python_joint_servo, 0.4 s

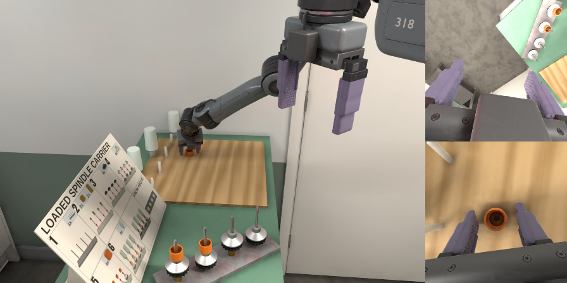R joints 0 29 37 39 9 -48 -114, 180 -781 36, -19 -46 -87, -93 37 0, 56. L joints 148 -1 -132 113 -30 39 -157, 392 -3 538, 0 0 -100, 0 -100 0, 94. Torso joints 741. Base. Camera 757 310 738, -47 -74 -47, -84 54 -1
right.servo_j([-0.002, 0.502, 0.646, 0.684, 0.153, -0.836, -1.991])
right.gripper.move(0.056)
left.servo_j([2.578, -0.019, -2.308, 1.978, -0.519, 0.681, -2.731])
left.gripper.move(0.094)
torso.move(0.741)
base.move(0.000, 0.000, 0.000)

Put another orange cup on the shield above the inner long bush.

right.servo_j([0.007, 0.507, 0.641, 0.663, 0.151, -0.824, -1.988])
right.gripper.move(0.020)
